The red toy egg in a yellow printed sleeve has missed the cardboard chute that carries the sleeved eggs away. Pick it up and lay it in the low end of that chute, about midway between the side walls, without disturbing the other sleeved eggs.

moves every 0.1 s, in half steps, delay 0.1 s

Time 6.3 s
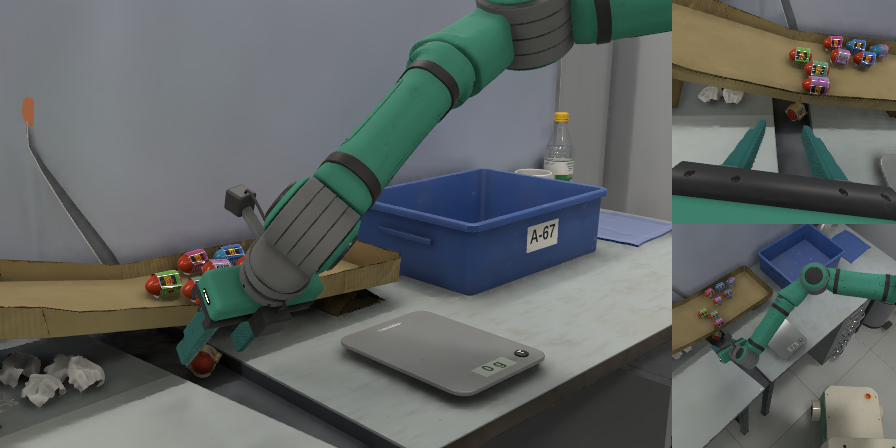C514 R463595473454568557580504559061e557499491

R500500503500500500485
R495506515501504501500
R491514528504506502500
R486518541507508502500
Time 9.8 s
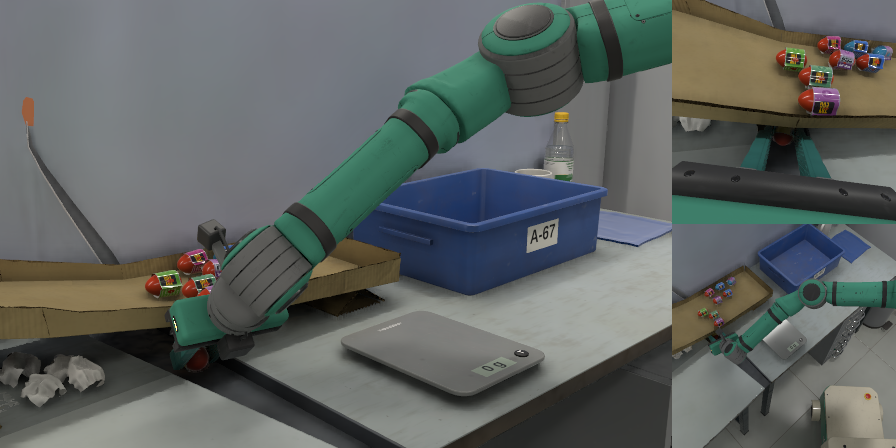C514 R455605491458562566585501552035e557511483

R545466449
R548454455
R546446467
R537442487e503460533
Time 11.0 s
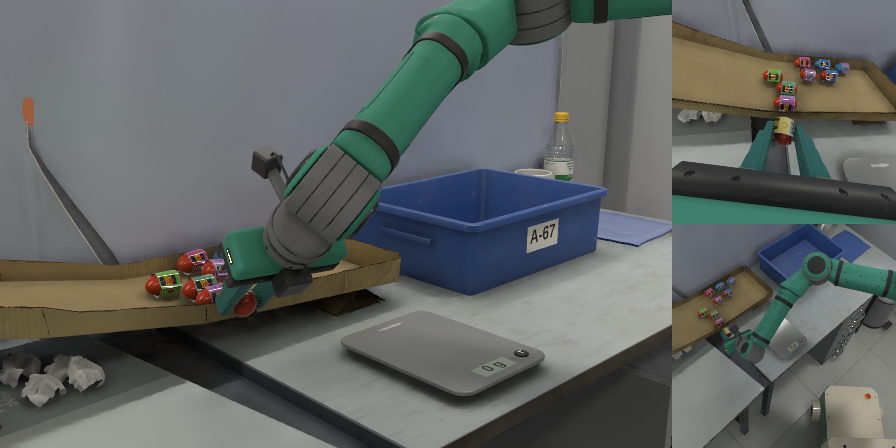C514 R471584482459562566585501552035e558492497

R523482542499500501500
R531474562
R535472572499500501500
R536478584
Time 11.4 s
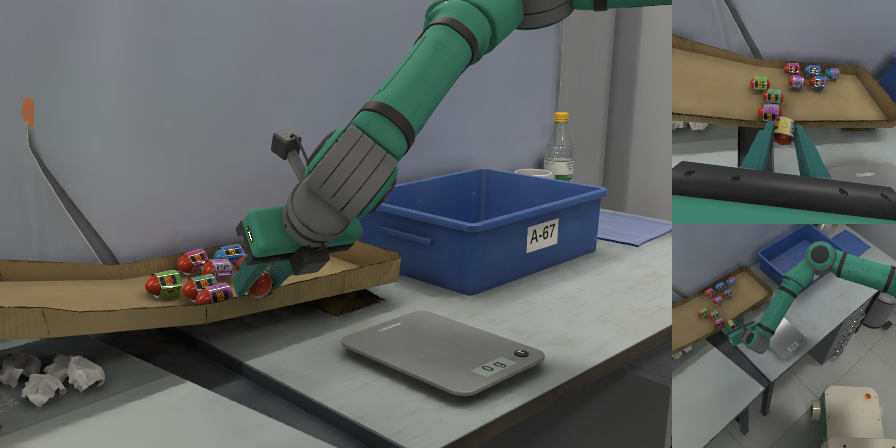C514 R476580492458563566585503552035e561488506

R534484591499502501500
R530492593497500503500
R527498593497500503500
R527502595
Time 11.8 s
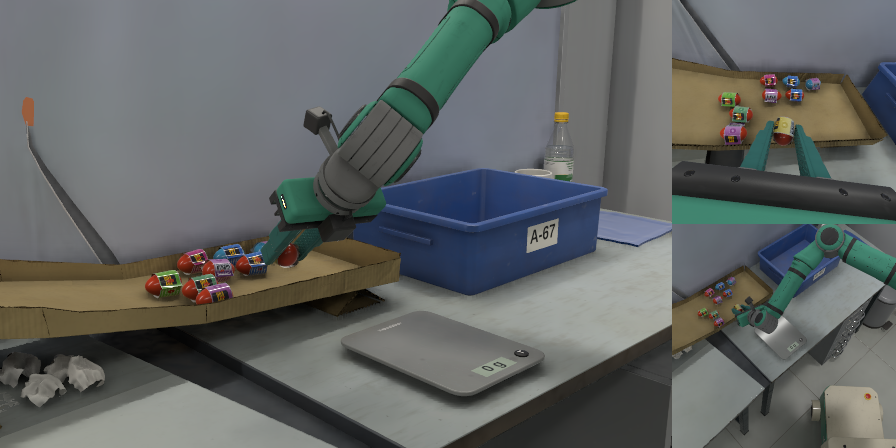C514 R483577512457563564585505552035e571481523

R524502595499500501500
R524504595497500503500
R524506595
R522516590499500501500
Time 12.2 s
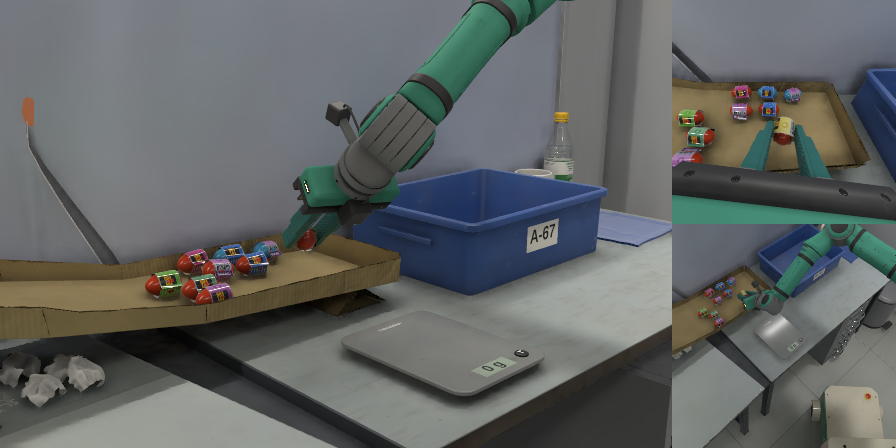C514 R488578533456563564585507552035e582479536

R519526581499500501500
R515534568
R509540555
R506542538
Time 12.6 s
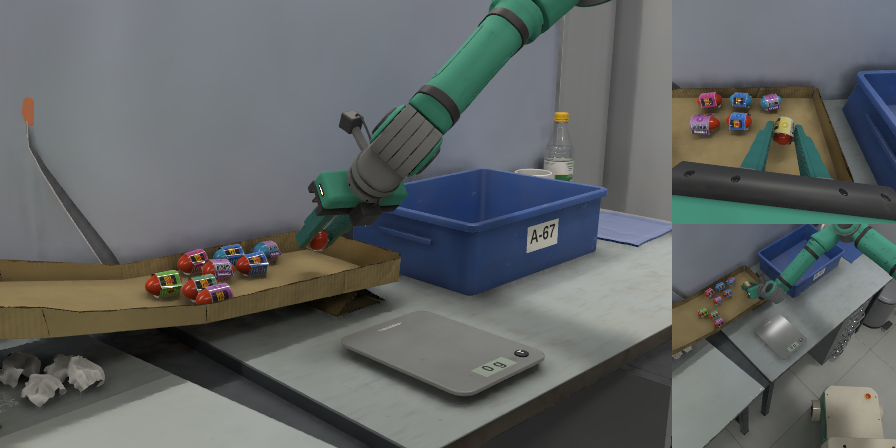C514 R492584550455563563585508552035e590481544

R505536526
R501530513
R500524506
R501514499
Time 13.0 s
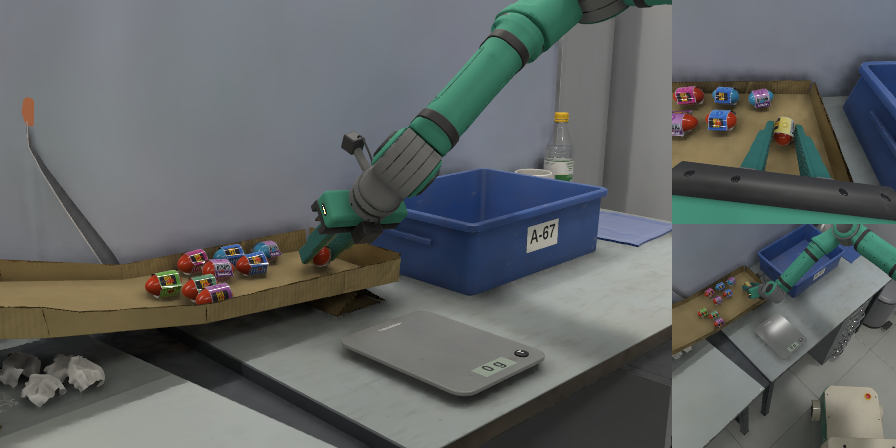C514 R492592555455563563585508552035e592486545

hold
hold
hold
R499498501500500500529
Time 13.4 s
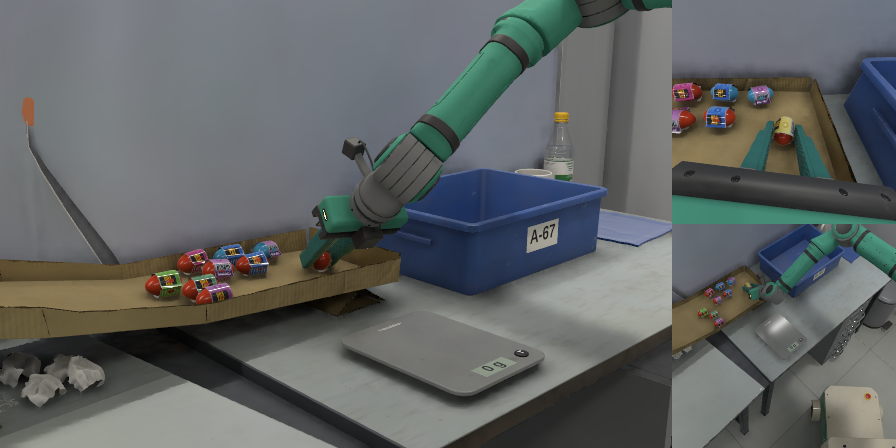C514 R493593555455563563585508552035e592488545

hold
R500500500
hold
R501498499
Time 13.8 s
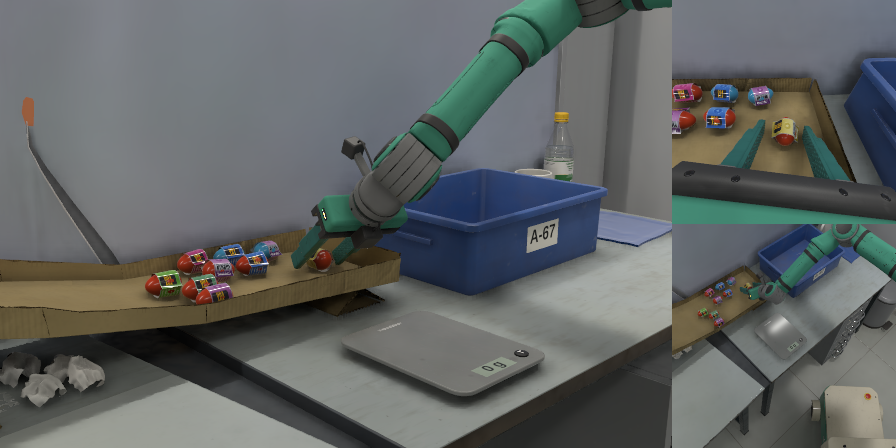C514 R492593555455563563585508552064e592488545

R507482490
R513464482
R518446475
R522432471
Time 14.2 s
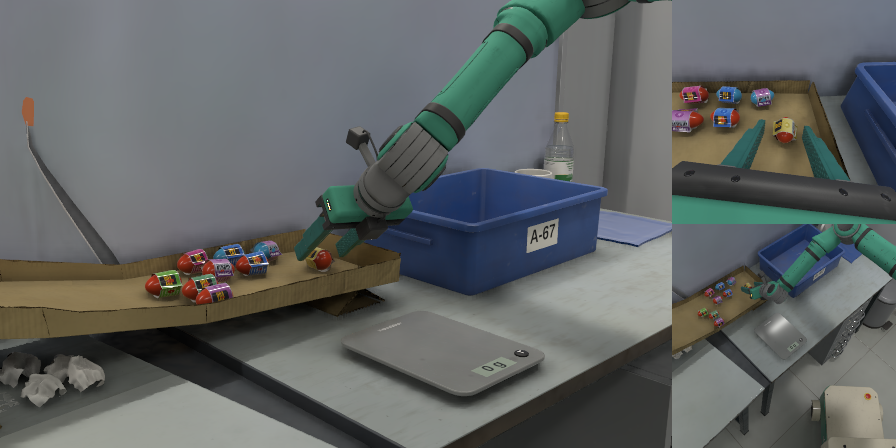C514 R494587552455563563585508552064e593485546

R521424469
R519422474
R516428476
R515438481
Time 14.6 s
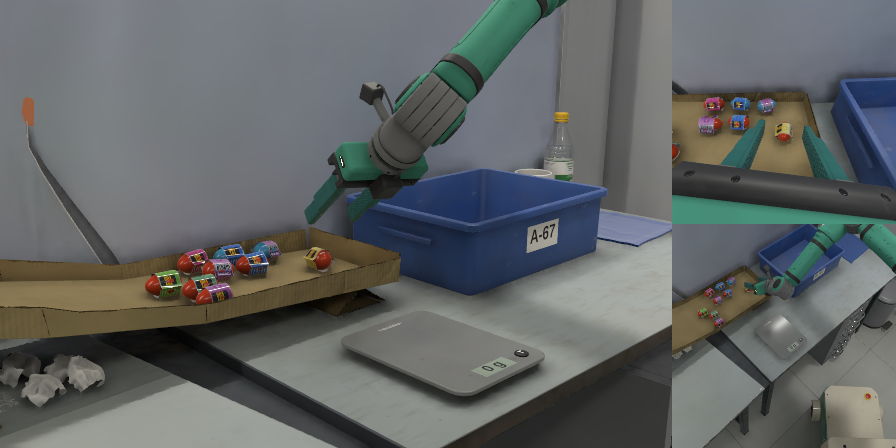C514 R499571546455563563585508552064e596472547

R512448483
R509460486
R504478493
R501492499
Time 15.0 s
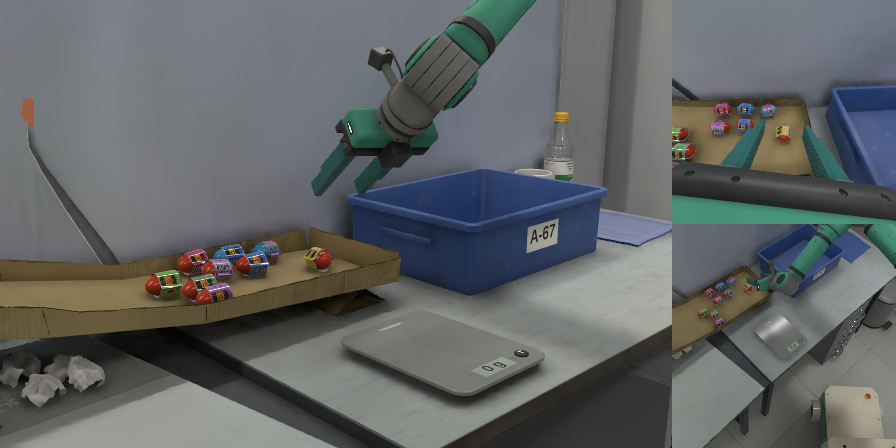C514 R501560542455563563585508552064e598464547

hold
hold
hold
hold
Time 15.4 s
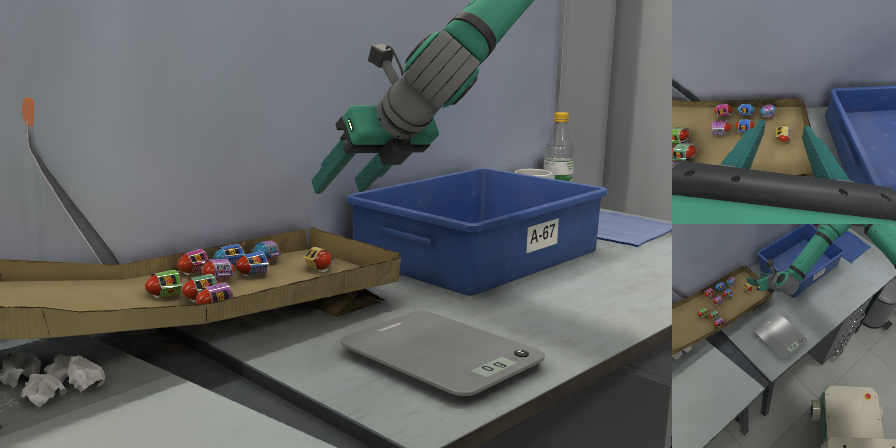C514 R501560543455563563585508552064e598463547

hold
hold
hold
hold
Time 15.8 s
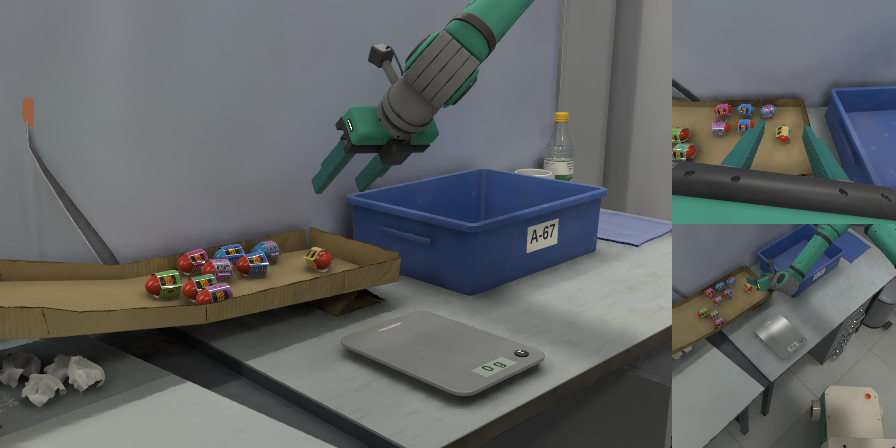C514 R501560543455563563585508552064e598463547

done
